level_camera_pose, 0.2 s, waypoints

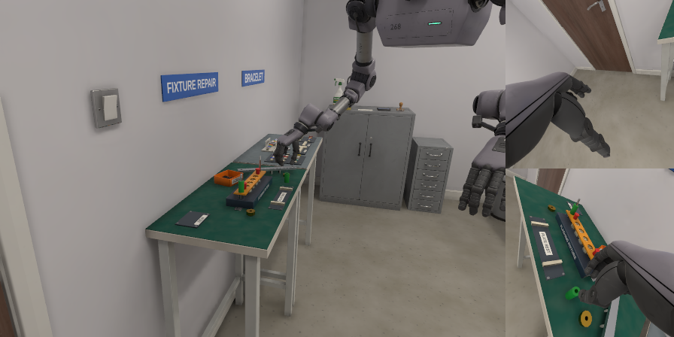R 143 386 1305, -6 100 -2, -92 -6 -39, 32, tips 15 23 124, 23 70 126, 5 70 126, -11 40 66, -27 38 59. L 481 270 645, 0 100 0, 79 0 62, 96, tips 15 12 123, 26 -105 124, 5 -106 125, -16 -106 122, -40 -102 103. Base. Camera 476, 0 30 95, 100 -1 0
R536597576494600498408494461032t500500500i500500500m500500500r500500500l500500500 L620567411500600500579500562096t500500500i500500500m500500500r500500500l500500500 B500500500

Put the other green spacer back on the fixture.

R537602576495600498408494461032i500501500m500499500r500500501
